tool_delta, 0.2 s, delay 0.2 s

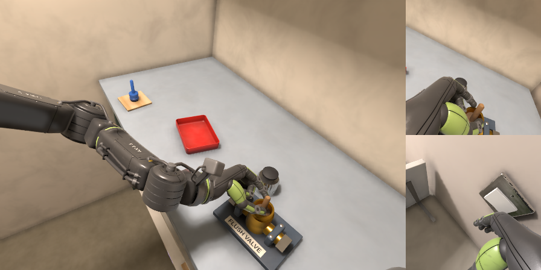R 283 147 103, 61 7 79, 78 -25 -58, 96, tips 15 -12 123, 21 106 124, 4 106 125, -13 107 122, -28 104 102. L 151 434 271, 79 54 -31, -36 0 -93, 12, tips 15 -28 124, 16 -66 125, 6 -43 72, -10 -40 64, -21 -39 58. Camera 1359, 4 67 74, 100 -6 0

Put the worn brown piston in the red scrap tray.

R500500500500500500500 L500500500500500500495t500497501i500503501m500500502r500500502l500500501
